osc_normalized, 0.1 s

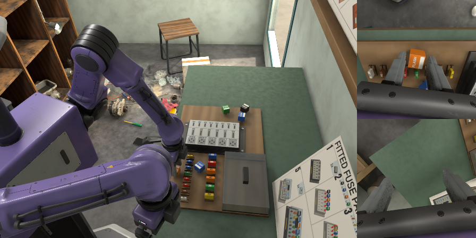R 489 2 293, 0 0 -100, 0 100 0, 94. L 336 303 55, 0 -1 -100, -15 99 -1, 40. Base. Camera 701 -223 905, -39 61 -69, 88 47 -7

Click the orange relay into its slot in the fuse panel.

[0.000, 0.000, 0.000, 0.000, 0.000, 0.000, -1.00, -0.002, 0.001, -0.007, 0.000, 0.000, 0.000, 0.15, 0.000, 0.000, 0.000]
